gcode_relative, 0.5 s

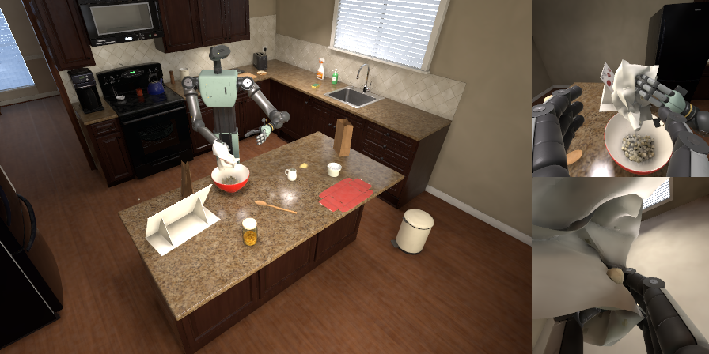R 776 104 1246, 84 29 46, -47 80 37, 0, tips 0 -9 138, 23 -5 144, 0 6 150, -23 -5 144. L 705 293 1295, 65 -75 -15, -76 -64 -10, 106, tips 0 63 146, 23 -60 147, 0 -60 147, -23 -60 147. Base. Camera 2543 368 2303, -81 1 -59, 1 100 0

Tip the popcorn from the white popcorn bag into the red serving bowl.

T1 G91 G1 X0.4 Y-0.2 Z-0.2
T1 M100 (thumb) 0.0 -2.2 1.0
T1 M100 (index) 0.0 1.1 -0.1
T1 M100 (middle) 0.0 1.0 0.5
T1 M100 (ring) 0.0 0.7 1.0
T2 G91 G1 X18.4 Y-48.1 Z57.7 A-1.5 B14.4 C22.9 S79.9
T2 M100 (thumb) 0.0 -10.8 0.5
T2 M100 (index) 0.0 9.9 0.0
T2 M100 (middle) 0.0 10.1 0.2
T2 M100 (ring) 0.0 9.9 0.0
